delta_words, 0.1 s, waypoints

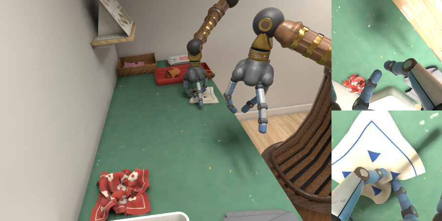R 115 622 1154, -1 100 0, -100 -1 -8, 17, tips 0 -13 179, 140 0 161, 1 24 183, -140 0 160. L 227 426 656, -17 98 -1, 98 17 8, 15, tips 0 5 176, 139 0 161, 0 -29 179, -140 0 160. Base. Camera 644, -5 52 85, 99 10 0

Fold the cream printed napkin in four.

R right 4 down 5 tipright 1 close 17t500500500i499500500m501488496r500500500 L right 0 close 1t500500500i501500499m500500500r501500500 B499499500
